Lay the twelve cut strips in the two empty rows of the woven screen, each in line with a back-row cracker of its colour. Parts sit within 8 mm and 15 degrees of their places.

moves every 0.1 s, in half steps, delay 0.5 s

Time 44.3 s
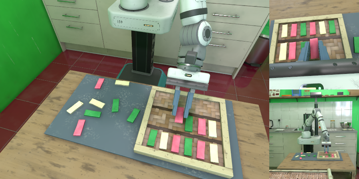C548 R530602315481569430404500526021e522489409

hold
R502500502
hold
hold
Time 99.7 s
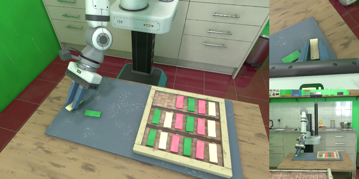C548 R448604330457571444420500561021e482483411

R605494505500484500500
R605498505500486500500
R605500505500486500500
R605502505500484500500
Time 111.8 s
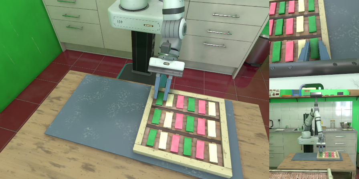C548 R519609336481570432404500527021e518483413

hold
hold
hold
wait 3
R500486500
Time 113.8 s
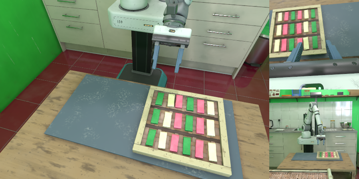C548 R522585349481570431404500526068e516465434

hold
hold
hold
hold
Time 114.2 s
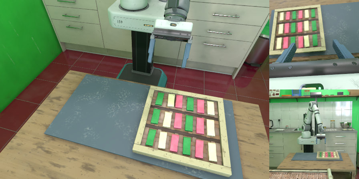C548 R523584351481570431404500526104e515464436

hold
hold
hold
hold
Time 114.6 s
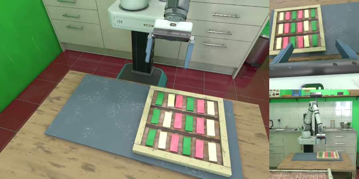C548 R523584351481570431404500526110e515464436

hold
hold
hold
hold
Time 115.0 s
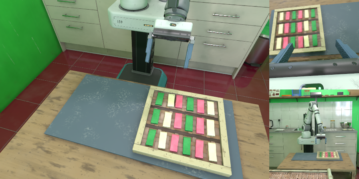C548 R523584351481570431404500526110e515464436

done
